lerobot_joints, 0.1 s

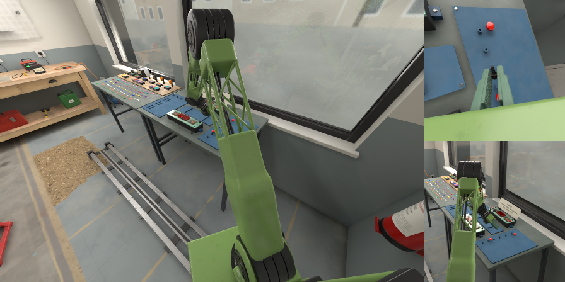R joints -3 40 102 -50 58 90, 843 -112 906, -6 -66 -75, -77 -45 46, 13. Torso joints 546. Base. Head -16 42. Camera 20 172 1474, 71 -20 -67, -28 -96 0
{"j1.pos": -3.4, "j2.pos": 40.3, "j3.pos": 102.0, "j4.pos": -50.4, "j5.pos": 57.9, "j6.pos": 90.4, "grip.pos": 12, "t1.pos": 545.8, "forward.pos": 0.0, "left.pos": 0.0, "turn_left.pos": 0.0, "pan.pos": -16.0, "tilt.pos": 42.1}

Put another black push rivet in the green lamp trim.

{"j1.pos": -6.9, "j2.pos": 41.0, "j3.pos": 104.7, "j4.pos": -61.8, "j5.pos": 61.6, "j6.pos": 78.8, "grip.pos": 7, "t1.pos": 545.8, "forward.pos": 0.1, "left.pos": 0.1, "turn_left.pos": 0.0, "pan.pos": -16.0, "tilt.pos": 42.1}
